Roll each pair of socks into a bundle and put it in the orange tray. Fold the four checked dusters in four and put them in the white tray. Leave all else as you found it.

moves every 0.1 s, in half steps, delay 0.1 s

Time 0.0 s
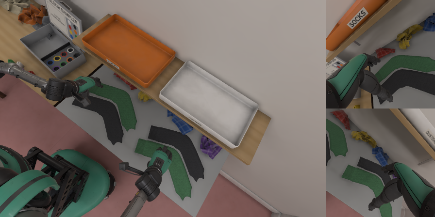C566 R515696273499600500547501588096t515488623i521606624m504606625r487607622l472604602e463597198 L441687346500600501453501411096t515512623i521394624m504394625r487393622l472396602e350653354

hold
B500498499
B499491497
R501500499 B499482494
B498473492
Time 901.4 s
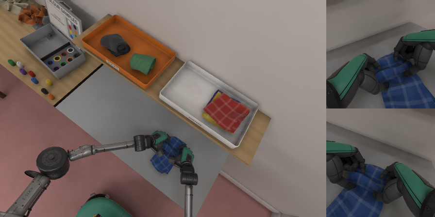C566 R547740290467591523556499583032t515515624i515579625m506543573r490541565l479539559e540692173 L532739300533591476440501420030t515484625i515421626m506456573r490459565l478460559e422674267

R502480499 L497480499
R502478499 L497478502t500501500
R502478496t500499500 L497478502
R503478493 L496476501
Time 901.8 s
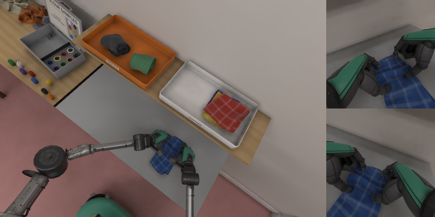C566 R548736290467591523556499583037t515511624i515583625m506543574r490540566l478539559e541691173 L531735300533591476440501420038t515490624i515417626m506456574r490459566l478460559e421672268

R502476492 L492476498
R501478487 L488478496
R500480486 L487480495
R500486483 L485484496
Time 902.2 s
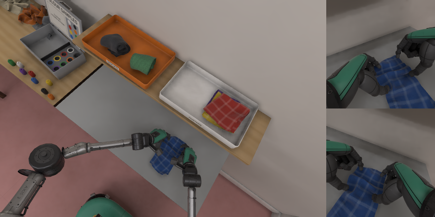C566 R548730287467591524556499583038t515510624i515583625m506543574r490540566l478539559e543690171 L529730300533591476440501420038t515490624i515417626m506456574r490459566l478460559e418671270

R500490486 L487488495
R500494490 L491494497
hold
hold
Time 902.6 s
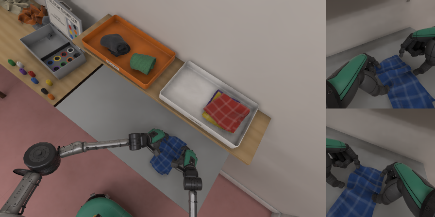C566 R548728285467591524556499583038t515510624i515583625m506543574r490540566l478539559e545691168 L527728299533591476440501420038t515490624i515417626m506456574r490459566l478460559e415670271

hold
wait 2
R499500498 L498500497 B501500500
R497500495 L497500495 B502500500
R494500492 L495500493 B504500500
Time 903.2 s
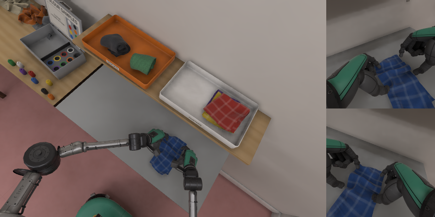C566 R548728285467591523556499583038t515510624i515583625m506543574r490540566l478539559e545691168 L527728299533591476440501420038t515490624i515417626m506456574r490459566l478460559e415670271

R493500490 L493500490 B506500500
R492500488 L491500487 B508500500
R490500485 L488500486 B510500500
R487500482 L487500482e485494503 B511500500
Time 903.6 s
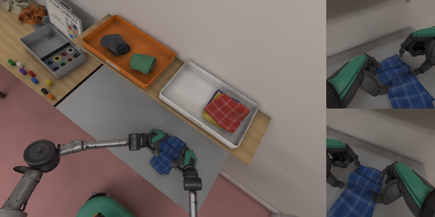C566 R548728285467591523556499583038t515510624i515583625m506543574r490540566l478539559e547692168 L527728299533591476440501420038t515490624i515417626m506456574r490459566l478460559e414670273

R485500481 L486500480 B512500500
R485500479 L485498479 B513500500
R484500477 L484498477 B515500500
R483500475 L483500475 B515500500
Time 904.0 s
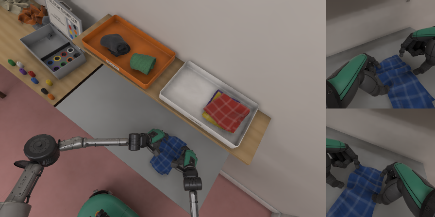C566 R548728285467591524556499583038t515510624i515583625m506543574r490540566l478539559e551693168 L527728299533591477440501420038t515490624i515417626m506456574r490459566l478460559e413669278

R483500475 L483502475 B516500500
R482500474 L482500474 B516500500
R481500472 L482498474 B516500500
R482500474e508500477 L482498474 B516500500
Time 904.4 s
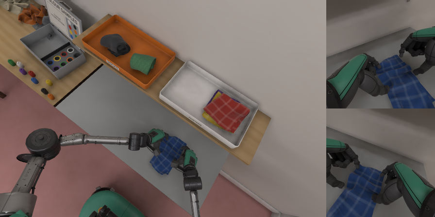C566 R548728285467591524556499583038t515510624i515583625m506543574r490540566l478539559e556695168 L527728299533591476440501420038t515490624i515417626m506456574r490459566l478460559e412670283

R480498475 L482498474 B516500500
R483500475 L483500475 B516500500
R484500477 L484500477 B515500500
R485500479 L484500480 B513500500
